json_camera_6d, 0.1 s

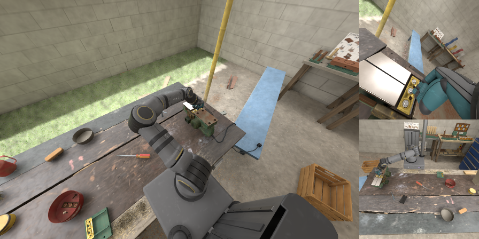R 126 -72 837, 0 62 78, 92 -32 25, 0, tips 17 37 67, 14 40 105, 5 37 62. Base. Head -38 52. Camera 1560, 0 -62 -78
{"arm": {"position": [0.126, -0.072, 0.837], "rotation": [-0.402, -0.718, 0.568, 0.915, -0.315, 0.250], "gripper": 0.000, "thumb": [0.017, 0.037, 0.067], "index": [0.014, 0.040, 0.105], "middle": [0.005, 0.037, 0.062]}, "base": [0.000, 0.000, 0.000], "head": [-0.669, 0.899]}

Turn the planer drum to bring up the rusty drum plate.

{"arm": {"position": [0.122, -0.075, 0.841], "rotation": [-0.403, -0.717, 0.569, 0.915, -0.315, 0.251], "gripper": 0.000, "thumb": [0.017, 0.037, 0.067], "index": [0.014, 0.041, 0.105], "middle": [0.005, 0.037, 0.062]}, "base": [0.000, 0.000, 0.000], "head": [-0.667, 0.899]}
